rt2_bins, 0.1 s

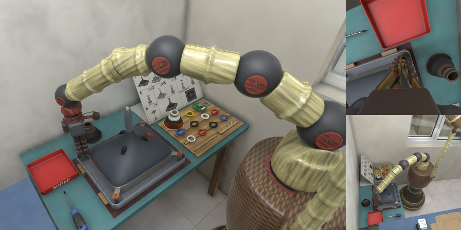R 771 281 69, 1 0 -100, 89 -45 1, 7. Base. Camera 81 609 834, 45 -63 -63, -79 -61 5

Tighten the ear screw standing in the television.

0 127 129 128 128 129 83 255 128 128 128
